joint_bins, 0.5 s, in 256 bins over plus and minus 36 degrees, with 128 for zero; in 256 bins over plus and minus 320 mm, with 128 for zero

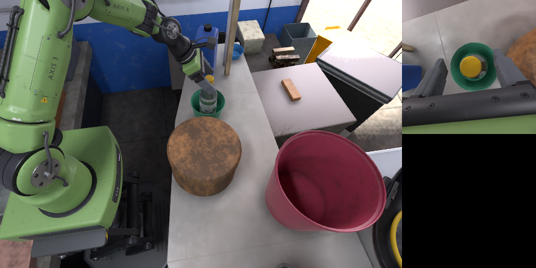R joints -58 44 -14 96 19 20 -134, 448 303 206, 55 -6 -83, -11 -99 1, 78. Torso joints 275. Camera 338 -219 750, 8 50 -86, 99 -15 0

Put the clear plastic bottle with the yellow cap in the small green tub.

125 121 127 131 130 133 127 255 128
